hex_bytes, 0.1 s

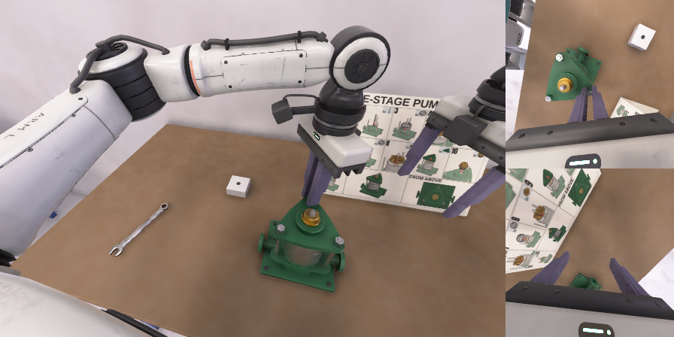R 349 300 267, 0 100 0, 21 0 -98, 100. L 122 325 269, -1 100 0, -27 0 96, 12. Base. Head 21 43. Camera 480, 0 68 74, 100 0 0

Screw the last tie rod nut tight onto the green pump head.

80080080080080080037F7FB8048017FD802AC3FFF800800800800800
